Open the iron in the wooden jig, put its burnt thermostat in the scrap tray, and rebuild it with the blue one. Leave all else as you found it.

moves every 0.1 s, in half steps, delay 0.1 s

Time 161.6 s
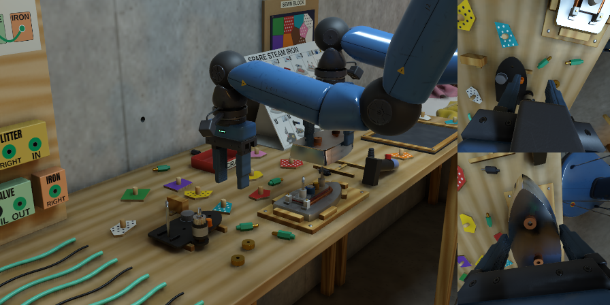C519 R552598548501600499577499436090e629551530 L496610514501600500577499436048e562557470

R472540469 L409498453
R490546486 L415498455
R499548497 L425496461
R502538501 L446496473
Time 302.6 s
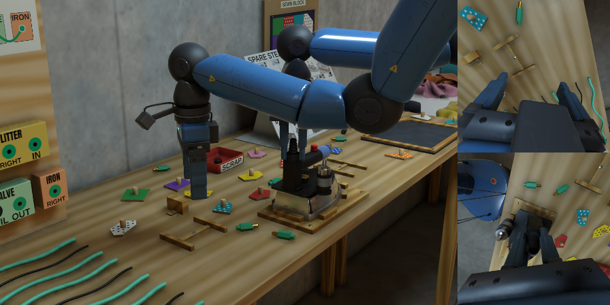C519 R531599524500600500404500526025e611539521 L481602494500600500520500402094e555556465

R501498498500610500500
R501498498500610500500
R500498500500602500510
R500498500500564500508
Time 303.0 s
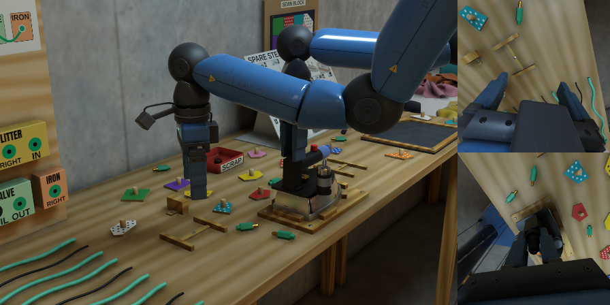C519 R531599524500600500455500589025e611539521 L481602494500600500520500402094e555556465

R500498500500524500500
hold
hold
hold
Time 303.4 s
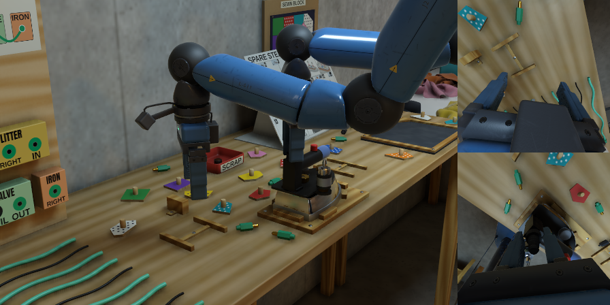C519 R531599524500600500483500598035e611539521 L481602494500600500520500402094e555556465

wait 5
R502500501
hold
hold
R501500498
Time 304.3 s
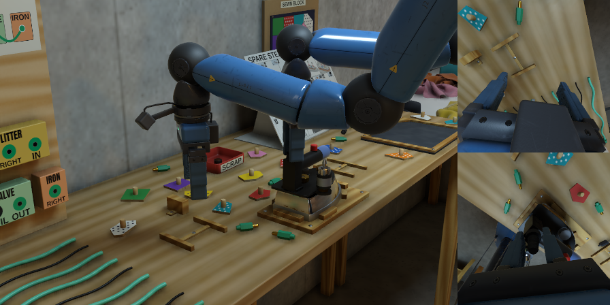C519 R531599524500600500482500598033e611539521 L481602494500600500520500402094e555556465

R501500498500492500500
R500500500500454500500
R500500500500412500500
R500498500500394500500
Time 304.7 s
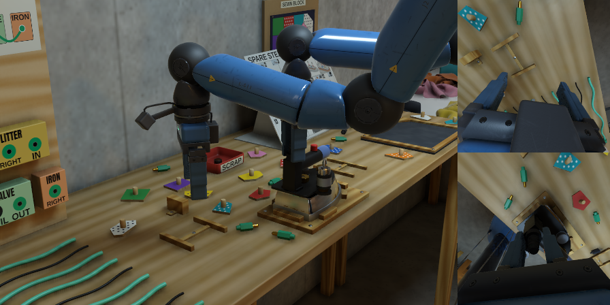C519 R531599524500600500459500591033e611539521 L481602494500600500520500402094e555556465

R500498500500390500500
R500500500500390500500
R500500500500390500500
R501500498498390499500
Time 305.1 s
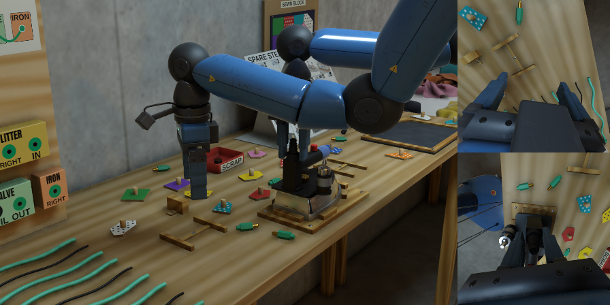C519 R531599524500600500405500531033e611539521 L481602494500600500520500402094e555556465

R501500498498390499500
R502498501500390500500
R502498501500390500500
R500500500500390500500
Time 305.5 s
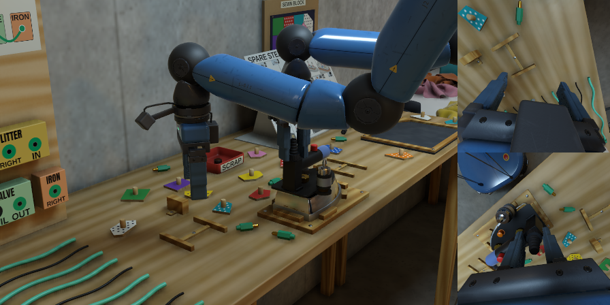C519 R531599524500600500413500450033e611539521 L481602494500600500520500402094e555556465

R500500500500388500500
R500500500500390500500
R500500500500390500500
R500498500500390500500
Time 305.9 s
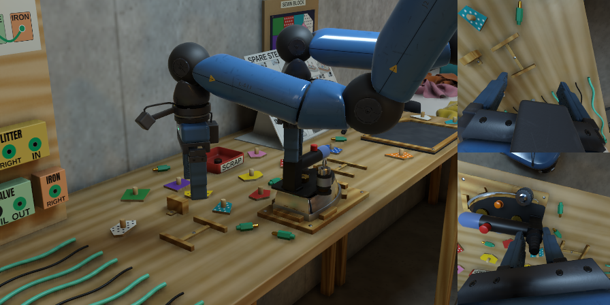C519 R531599524500600500479500402033e611539521 L481602494500600500520500402094e555556465

R500498500500390500500
R501500498500390500500
R501500498500390500500
R500500500500390500500
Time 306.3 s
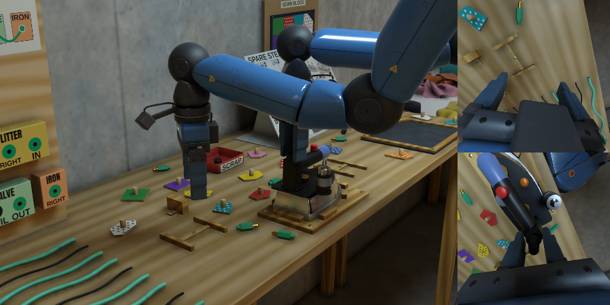C519 R531599524500600500559500419033e611539521 L481602494500600500520500402094e555556465

R500500500500390500482
R502498501500390500500
R502498501500398500500
R500500500500436500500
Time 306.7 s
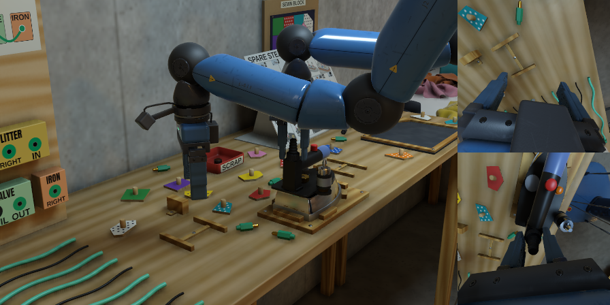C519 R531599524500600500599500489033e611539521 L481602494500600500520500402094e555556465

R500500500500478500500
hold
hold
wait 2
R501500498500546500500
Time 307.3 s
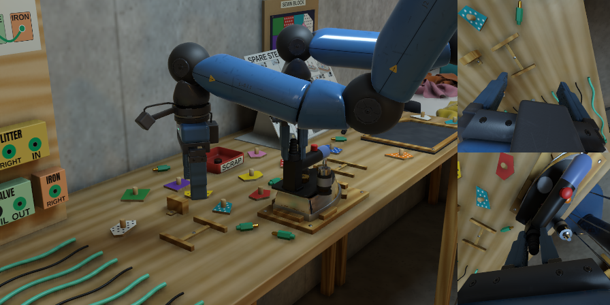C519 R531599524500600500600500507025e611539521 L481602494500600500520500402094e555556465

R501500498500594500500
R500500500500608500500
R500500500500610500500
R500500500500610500500
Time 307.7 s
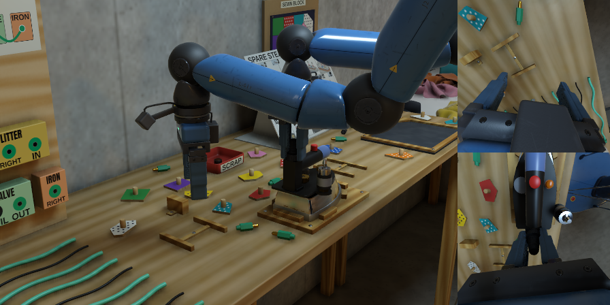C519 R531599524500600500584500445024e611539521 L481602494500600500520500402094e555556465

R500500500500610500500
R500500500500610500500
R500500500500610500500
R500500500500610500500
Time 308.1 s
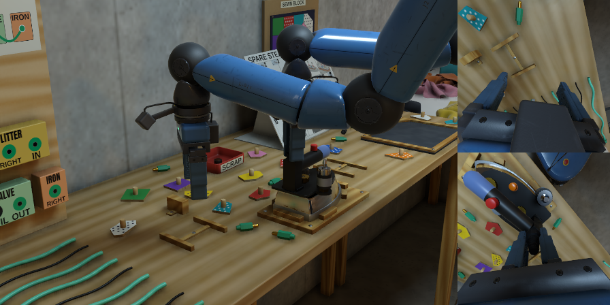C519 R531599523500600500515500401024e611539521 L481602494500600500520500402094e555556465

R500500500500612500500
R499500502500610500500
R499500502500610500500
R499500502500610500500
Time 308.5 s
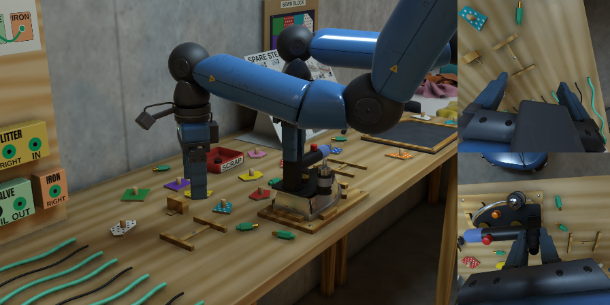C519 R531599523500600500429500429024e611539521 L481602494500600500520500402094e555556465

R501500503500606500500
R500500500500496500500
hold
hold
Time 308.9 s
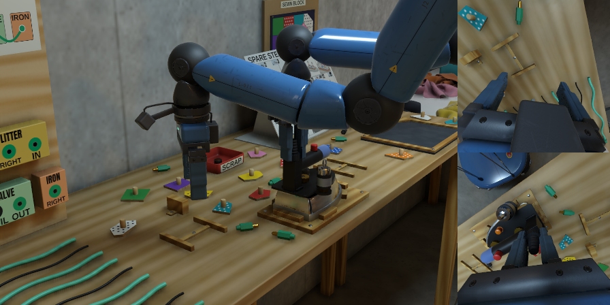C519 R531599524500600500416500446024e611539521 L481602494500600500520500402094e555556465

hold
hold
R500500500500496500520
hold
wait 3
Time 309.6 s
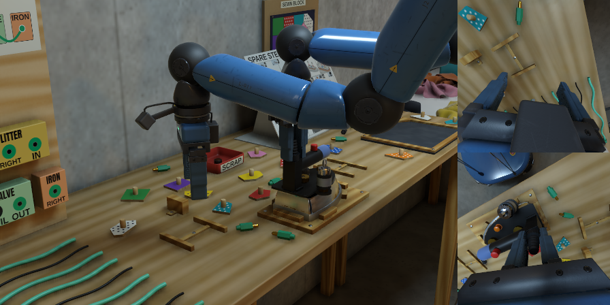C519 R531599524500600500417500444031e611539521 L481602494500600500520500402094e555556465

hold
hold
R501490498
R501478498
